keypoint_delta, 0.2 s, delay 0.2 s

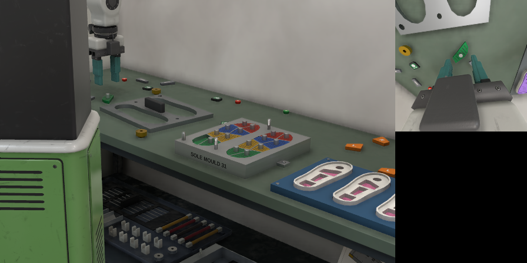R -253 467 1777, 0 100 0, -73 0 -69, 47. Base. Camera 531, 0 33 94, 100 -1 0

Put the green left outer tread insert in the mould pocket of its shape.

R500508501499500501499500501 B500500500
